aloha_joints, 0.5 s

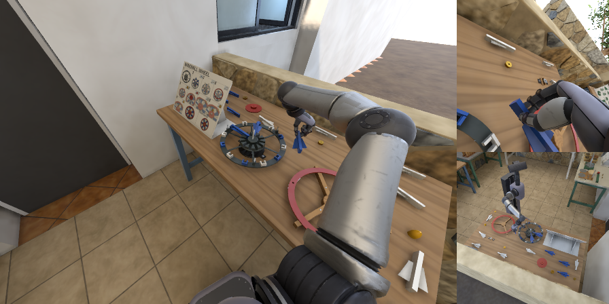R joints 143 51 15 70 -83 -94 118, 444 -521 133, 0 1 -100, -54 -84 -1, 5, tips 13 29 105, 20 48 106, 5 46 105, -9 36 47. Torso joints 681. Base. Head -26 46. Camera 123 -37 536, 63 -30 -72, -43 -90 0
[2.489, 0.894, 0.254, 1.213, -1.456, -1.635, 2.062, 0.06, 0.013, 0.029, 0.105, 0.020, 0.048, 0.106, 0.005, 0.046, 0.105, -0.009, 0.036, 0.047, 0.681, 0.000, 0.000, 0.000, -0.448, 0.798]

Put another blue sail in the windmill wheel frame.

[2.597, 0.874, 0.306, 1.549, -1.539, -1.532, 2.017, 0.00, 0.014, 0.043, 0.100, 0.019, 0.042, 0.104, 0.004, 0.036, 0.100, -0.009, 0.035, 0.048, 0.681, 0.000, 0.000, 0.000, -0.447, 0.798]
